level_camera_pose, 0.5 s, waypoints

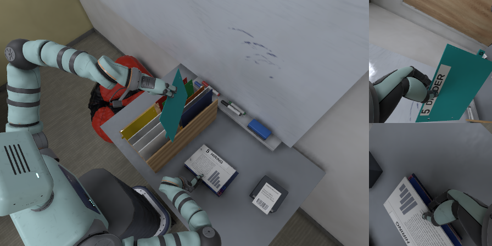R 0 1073 251, 71 27 65, 0 92 -38, 0, tips 15 35 104, 18 46 105, 4 44 105. L -91 592 403, 40 88 25, -90 34 27, 0, tips 13 -35 104, 18 -44 105, 3 -45 105. Base. Camera 1872, -7 89 45, 100 8 0
R500768313571527565500592462000t500500500i500500500m500500500 L477648351540588525410534527000t500500500i500500500m500500500 B500500500

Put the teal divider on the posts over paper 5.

R500770313557563552462577449000t500505497i500497498m500499499 L503627339549581533415552500000t502484493i499509496m500506497
